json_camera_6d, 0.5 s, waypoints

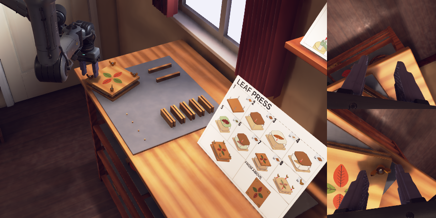R -320 -158 1635, -1 76 65, -96 -20 22, 45. L -435 -226 1668, -1 76 65, 19 -64 75, 46. Base. Camera 1024, 1 -76 -65
{"right": {"position": [-0.320, -0.158, 1.635], "rotation": [-0.293, 0.621, -0.727, -0.956, -0.195, 0.218], "gripper": 0.045}, "left": {"position": [-0.435, -0.226, 1.668], "rotation": [-0.982, -0.128, 0.140, 0.190, -0.637, 0.747], "gripper": 0.046}, "base": [0.000, 0.000, 0.000]}

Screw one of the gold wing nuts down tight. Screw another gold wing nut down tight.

{"right": {"position": [-0.292, -0.154, 1.595], "rotation": [-0.039, 0.652, -0.757, -0.999, -0.030, 0.025], "gripper": 0.045}, "left": {"position": [-0.393, -0.249, 1.698], "rotation": [-0.776, 0.406, -0.484, -0.631, -0.504, 0.589], "gripper": 0.046}, "base": [0.000, 0.000, 0.000]}
